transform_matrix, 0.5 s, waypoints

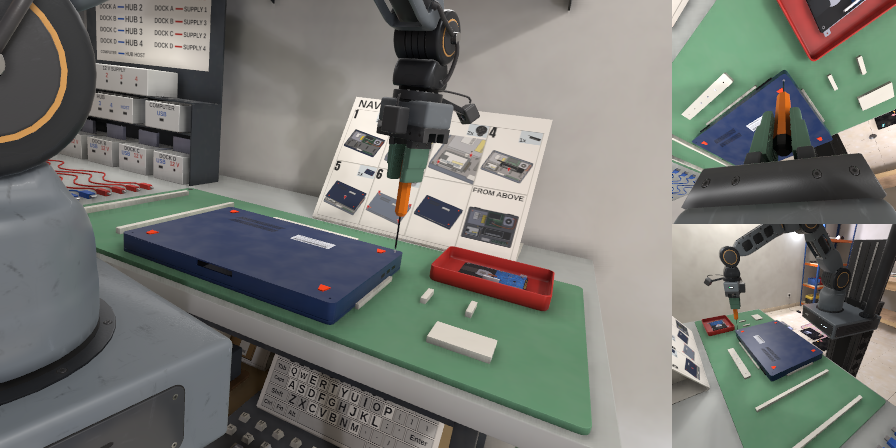R 585 2 163, 1 1 -100, -26 -97 -1, 18. Base. Camera -9 -317 257, 78 57 -27, 61 -78 12
matrix: 0.966 -0.259 0.005 0.585 -0.259 -0.966 0.006 0.002 0.003 -0.007 -1.000 0.163; gripper: 0.018
base: 0.000 0.000 0.000

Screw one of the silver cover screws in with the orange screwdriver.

matrix: 0.559 -0.829 0.005 0.588 -0.829 -0.559 0.000 0.004 0.002 -0.004 -1.000 0.157; gripper: 0.008
